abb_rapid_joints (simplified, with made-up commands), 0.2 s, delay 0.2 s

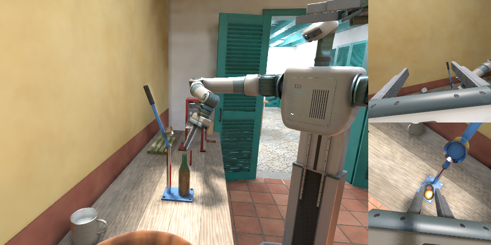R joints 83 72 -96 137 -127 80 86, 513 -383 273, 42 -13 -90, -29 -96 1, 31. L joints 93 46 -29 138 -101 68 50, 453 83 811, 60 -80 -8, -80 -60 1, 128. Torso joints 861. Camera 1174 420 640, -60 -76 -23, -79 62 2
T_ROB_R: MoveAbsJ [83.3,72.1,-96.2,136.5,-127.3,80.2,85.7], v10, fine, tool0;
T_ROB_R: g_MoveTo 30.8;
T_ROB_L: MoveAbsJ [92.8,46.3,-28.9,138.0,-100.5,67.7,49.7], v10, fine, tool0;
T_ROB_L: g_MoveTo 128.0;
Set_torso [860.5];

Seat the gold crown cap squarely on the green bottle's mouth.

T_ROB_R: MoveAbsJ [82.6,71.0,-96.2,132.8,-127.5,78.4,83.9], v80, fine, tool0;
T_ROB_R: g_MoveTo 27.9;
